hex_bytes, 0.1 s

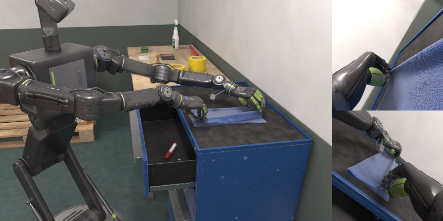R 135 566 1125, 33 93 18, 88 -37 30, 0, tips 16 40 124, 25 54 126, 4 56 125, -13 54 122, -29 56 110. L 408 563 1185, 62 72 -29, -40 62 67, 0, tips 15 -43 123, 21 -61 127, 3 -51 124, -14 -57 123, -30 -60 111. Camera 1560, 0 43 90, 100 0 0

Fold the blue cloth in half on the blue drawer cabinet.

8058087E7800800800BCF7FA7D78027F583A7FE80481F80080381E7FC8008008007F87E97EB80080080078680083C7FE8017CD7F98157E07F380180F8028087E37F8
